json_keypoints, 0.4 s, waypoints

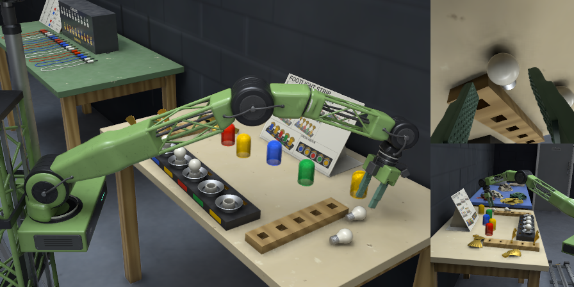R 1058 -48 63, -35 -13 -93, 35 -94 0, 58. Base. Camera 580 -1455 959, 0 90 -44, 100 0 0
{"arm": {"points": [1100.3, -32.3, 173.9, 1044.5, -11.9, 62.6, 1071.9, -84.6, 62.7]}, "base": [0.0, 0.0, 0.000]}

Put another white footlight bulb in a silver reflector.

{"arm": {"points": [1082.4, -39.8, 125.3, 1027.0, -19.6, 13.8, 1054.3, -92.4, 14.2]}, "base": [0.0, 0.1, 0.000]}
